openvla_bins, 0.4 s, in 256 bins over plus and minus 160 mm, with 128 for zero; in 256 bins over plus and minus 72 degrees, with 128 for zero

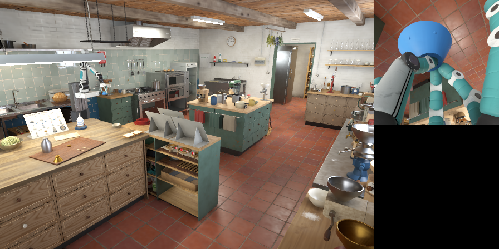R -1278 -509 3752, 16 86 49, 57 -49 66, 4, tips 0 -10 146, 89 -29 145, 6 7 145, -6 7 146, -89 -29 145. Base. Camera 975, 0 -96 -30

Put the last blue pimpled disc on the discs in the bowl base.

127 128 128 128 128 128 0 128 128 128 128 128 128 128 128 128 128 128 128 128 128 128 145 95 123
